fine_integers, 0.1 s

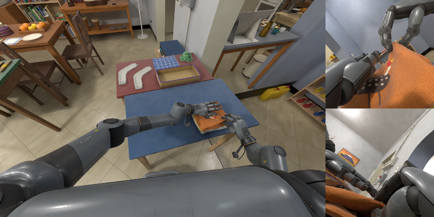R 393 -396 95, 80 17 -57, 56 9 82, 2, tips 17 38 123, 24 56 124, 6 56 124, -13 51 121. L 463 -315 45, 9 -49 -87, -15 85 -50, 28, tips 58 -103 74, 33 -143 96, 6 -153 102, -22 -145 97. Camera 122 -8 649, 57 -6 -82, -10 -99 0
39298,-39612,9495,15215,18163,9743,186,1688,3804,12292,2435,5649,12428,560,5630,12427,-1296,5146,12119,46264,-31540,4453,-2593,29786,-8005,2816,5773,-10311,7388,3334,-14279,9605,560,-15276,10161,-2190,-14452,9697

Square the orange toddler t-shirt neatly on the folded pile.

39032,-39720,9475,15219,18160,9741,0,1688,4055,12242,2435,5452,12328,560,5485,12314,-1328,5201,12117,46265,-31540,4455,-2576,29805,-7984,2764,5799,-10333,7398,3282,-14282,9604,560,-15247,10211,-2203,-14366,9753
